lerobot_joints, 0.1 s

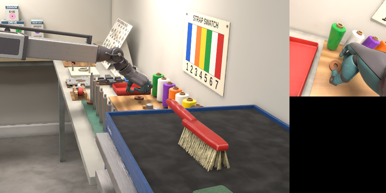R joints -18 81 284 -15 -43 51, 897 260 35, 10 27 -96, 94 -34 0, 29, tips 16 15 107, 16 81 108, 6 36 87, -8 31 78, -18 32 70. Torso joints 607. Base. Camera 404 -1589 589, 26 92 -28, 96 -26 4
{"j1.pos": -17.6, "j2.pos": 80.6, "j3.pos": 284.0, "j4.pos": -15.4, "j5.pos": -42.6, "j6.pos": 50.7, "grip.pos": 31, "thumb_x.pos": 16.1, "thumb_y.pos": 14.7, "thumb_z.pos": 107.3, "index_x.pos": 15.5, "index_y.pos": 81.1, "index_z.pos": 107.5, "middle_x.pos": 6.1, "middle_y.pos": 36.4, "middle_z.pos": 86.8, "ring_x.pos": -8.3, "ring_y.pos": 31.5, "ring_z.pos": 78.1, "little_x.pos": -18.1, "little_y.pos": 32.3, "little_z.pos": 70.0, "t1.pos": 607.4, "forward.pos": 0.0, "left.pos": 0.0, "turn_left.pos": 0.0}

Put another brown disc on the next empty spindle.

{"j1.pos": -17.7, "j2.pos": 80.0, "j3.pos": 284.4, "j4.pos": -15.6, "j5.pos": -42.0, "j6.pos": 51.1, "grip.pos": 31, "thumb_x.pos": 16.0, "thumb_y.pos": 14.2, "thumb_z.pos": 107.4, "index_x.pos": 15.9, "index_y.pos": 81.0, "index_z.pos": 107.3, "middle_x.pos": 6.1, "middle_y.pos": 36.4, "middle_z.pos": 86.9, "ring_x.pos": -8.3, "ring_y.pos": 31.3, "ring_z.pos": 77.6, "little_x.pos": -17.9, "little_y.pos": 32.2, "little_z.pos": 69.8, "t1.pos": 607.4, "forward.pos": 0.1, "left.pos": 0.0, "turn_left.pos": 0.0}
